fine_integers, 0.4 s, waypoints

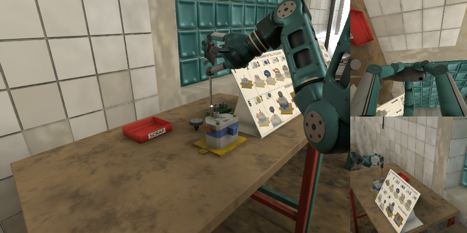R 536 -112 296, 100 1 -8, 8 -59 80, 30, tips 0 -20 150, 18 10 150, -26 15 150. Base. Camera 31 353 346, 79 -51 -34, -56 -82 -8
53597,-11182,29558,17344,8963,16070,3045,0,-2026,14956,1763,1018,14974,-2594,1498,15029,0,0,0

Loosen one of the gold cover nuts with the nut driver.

53914,-11389,29567,17711,2784,11695,1570,-200,-926,14448,-1370,556,13209,1707,-103,12126,1,1,0
